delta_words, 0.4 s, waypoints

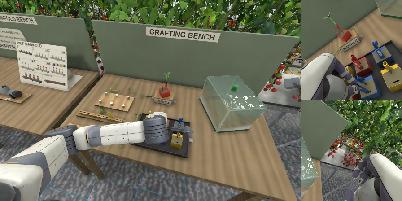R 491 321 306, 27 92 29, 63 -40 67, 16, tips 17 25 107, 17 69 108, 6 43 74, -10 40 66, -22 39 60. L 46 536 351, 3 100 9, -12 9 -99, 0, tips 15 -40 124, 17 -53 126, 7 -44 66, -10 -41 59, -22 -40 54. Base. Head 15 45. Camera 665, 0 71 71, 100 0 0

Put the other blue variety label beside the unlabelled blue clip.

R right 0 open 1t500500500i500500500m500500500r500500500l500500500 L left 1 down 5 away 1 cw 1t500495498i501506498m500500500r500500500l500500500 B500500500
